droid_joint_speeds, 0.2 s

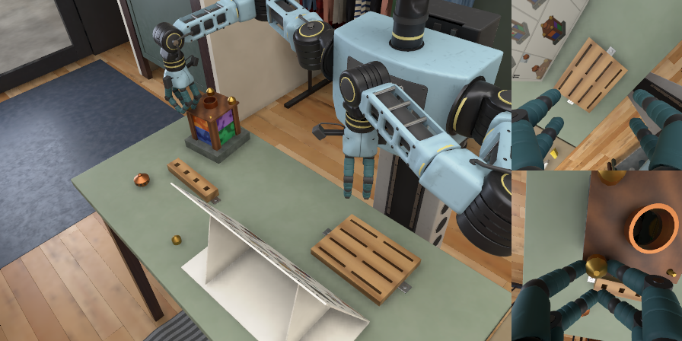R joints 77 114 -80 106 -85 86 66, 292 -563 165, 2 1 -100, -29 96 1, 18, tips 18 -17 130, 19 17 131, -19 7 127, -19 -5 127. L joints 98 29 -75 135 -71 98 -33, 252 51 251, 0 0 -100, -78 -63 0, 79, tips 19 48 131, 19 -48 131, -19 -48 131, -19 48 131. Torso joints 730. Base. Camera 802 453 895, -43 -60 -67, -75 65 -10

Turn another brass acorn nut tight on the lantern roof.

[-0.03, -0.01, 0.02, -0.11, -0.02, 0.01, 1.99, 0.97, 0.000, 0.000, 0.000, 0.000, 0.000, 0.000, 0.000, 0.000, 0.000, 0.000, 0.000, 0.000, 0.00, 0.00, 0.00, 0.00, 0.01, 0.00, 0.00, 0.29, 0.000, 0.000, 0.000, 0.000, 0.000, 0.000, 0.000, 0.000, 0.000, 0.000, 0.000, 0.000, -0.001, 0.000, 0.000, 0.00]
